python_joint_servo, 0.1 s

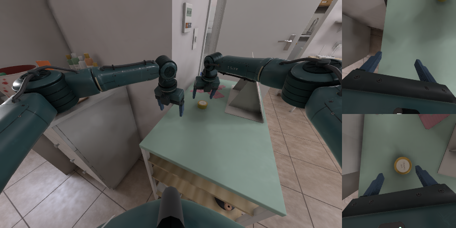R joints 103 17 -113 50 -78 69 33, 678 -179 82, 30 -2 -95, -4 -100 0, 86. L joints 97 13 -91 78 89 -82 -142, 538 -3 89, 18 -10 -98, -46 -89 0, 90. Torso joints 250. Base. Head 0 39. Camera 115 0 409, 78 0 -63, 0 -100 0
right.servo_j([1.794, 0.304, -1.967, 0.871, -1.365, 1.212, 0.585])
right.gripper.move(0.086)
left.servo_j([1.689, 0.228, -1.589, 1.361, 1.555, -1.436, -2.484])
left.gripper.move(0.090)
torso.move(0.250)
base.move(0.000, 0.000, 0.000)
head.move(-0.002, 0.680)

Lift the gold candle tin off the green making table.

right.servo_j([1.778, 0.304, -1.968, 0.856, -1.369, 1.200, 0.572])
left.servo_j([1.689, 0.228, -1.589, 1.360, 1.555, -1.436, -2.480])
head.move(0.000, 0.681)
